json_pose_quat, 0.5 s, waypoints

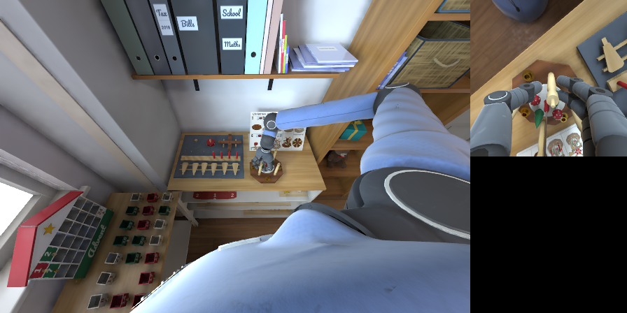R 564 -411 119, -1 0 -100, 89 46 -1, 27, tips 0 -24 176, 15 24 178, -15 27 178. Base. Head -23 53. Camera 124 -38 980, 55 -23 -80, -39 -92 0
{"arm": {"position": [0.564, -0.411, 0.119], "rotation": [0.007, -0.520, -0.854, 0.002], "gripper": 0.027, "thumb": [0.000, -0.024, 0.176], "index": [0.015, 0.024, 0.178], "middle": [-0.015, 0.027, 0.178]}, "base": [0.000, 0.000, 0.000], "head": [-0.403, 0.926]}

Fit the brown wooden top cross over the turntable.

{"arm": {"position": [0.564, -0.405, 0.139], "rotation": [0.004, -0.520, -0.854, -0.003], "gripper": 0.042, "thumb": [0.000, -0.033, 0.176], "index": [0.015, 0.032, 0.178], "middle": [-0.015, 0.031, 0.178]}, "head": [-0.401, 0.925]}
